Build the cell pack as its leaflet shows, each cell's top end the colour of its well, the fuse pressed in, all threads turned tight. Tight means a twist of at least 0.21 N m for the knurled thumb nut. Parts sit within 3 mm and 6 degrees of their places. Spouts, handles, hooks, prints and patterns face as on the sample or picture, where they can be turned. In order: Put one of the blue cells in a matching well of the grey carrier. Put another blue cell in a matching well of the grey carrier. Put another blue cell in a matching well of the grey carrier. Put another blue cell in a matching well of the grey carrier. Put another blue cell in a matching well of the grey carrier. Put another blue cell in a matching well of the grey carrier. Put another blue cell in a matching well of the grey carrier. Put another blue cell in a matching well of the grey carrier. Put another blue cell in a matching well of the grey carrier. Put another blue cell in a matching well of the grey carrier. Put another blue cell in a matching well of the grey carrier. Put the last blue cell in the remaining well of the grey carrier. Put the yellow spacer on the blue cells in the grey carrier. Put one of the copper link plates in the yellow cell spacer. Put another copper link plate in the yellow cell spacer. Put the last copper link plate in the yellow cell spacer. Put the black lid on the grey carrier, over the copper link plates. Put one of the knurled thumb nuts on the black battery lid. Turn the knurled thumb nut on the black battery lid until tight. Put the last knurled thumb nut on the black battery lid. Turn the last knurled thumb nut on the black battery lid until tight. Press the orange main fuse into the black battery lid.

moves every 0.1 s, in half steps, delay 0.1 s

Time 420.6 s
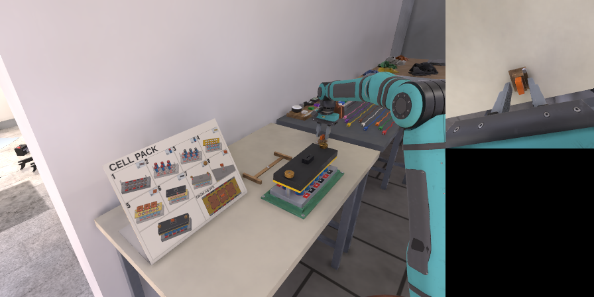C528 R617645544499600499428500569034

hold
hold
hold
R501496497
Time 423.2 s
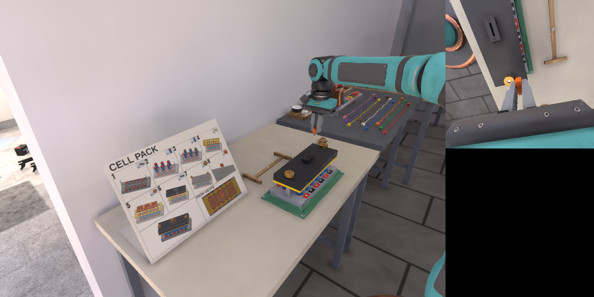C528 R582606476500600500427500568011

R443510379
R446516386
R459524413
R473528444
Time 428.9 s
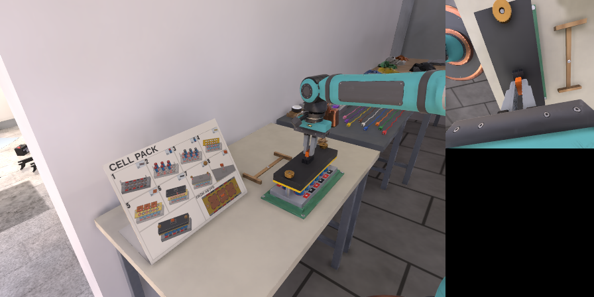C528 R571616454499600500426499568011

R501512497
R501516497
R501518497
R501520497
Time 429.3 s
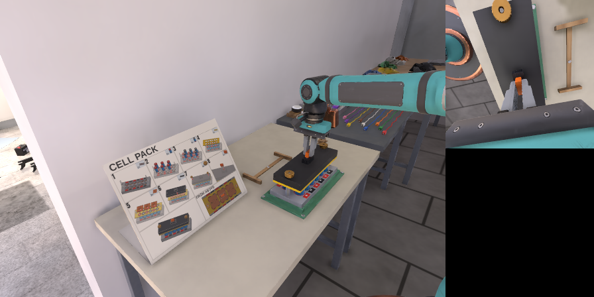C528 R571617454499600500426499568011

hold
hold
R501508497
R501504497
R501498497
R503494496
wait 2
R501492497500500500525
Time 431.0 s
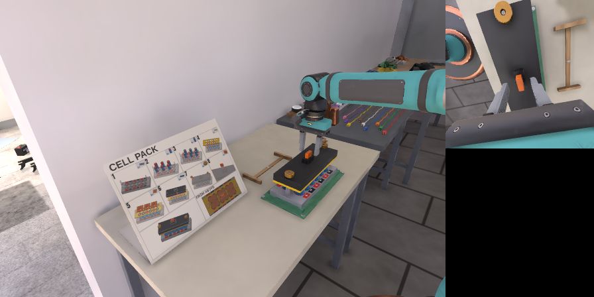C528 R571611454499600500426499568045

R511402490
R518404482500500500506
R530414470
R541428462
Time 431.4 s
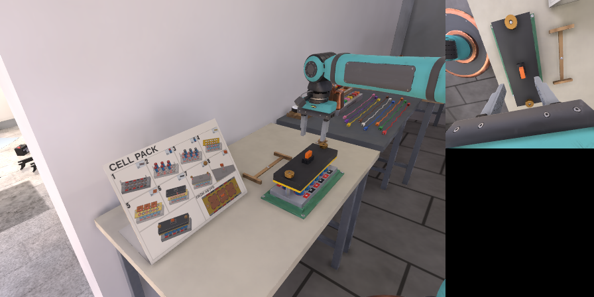C528 R573595452499600500426499568060

R543452461
R539472465
R523490478
R512496488
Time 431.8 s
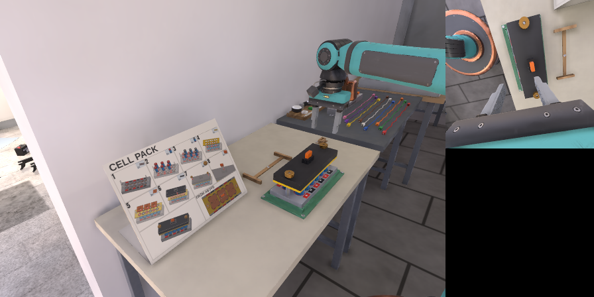C528 R580589446499600500426499568060

hold
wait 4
R502500499
hold
hold
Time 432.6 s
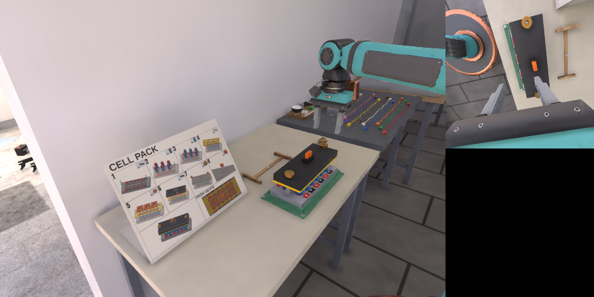C528 R580590445499600500426500568060

hold
hold
hold
hold
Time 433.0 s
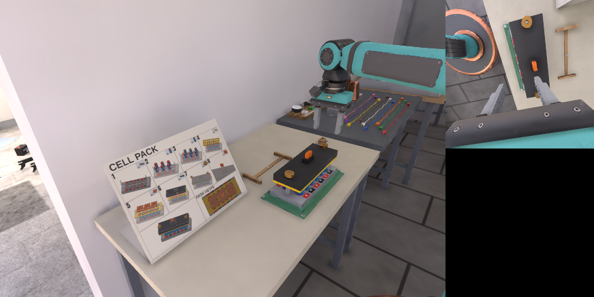C528 R580590445499600500426500568060

hold
hold
hold
hold
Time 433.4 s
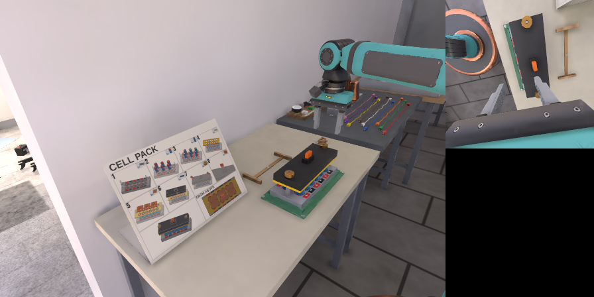C528 R580590445499600500426500568060

done
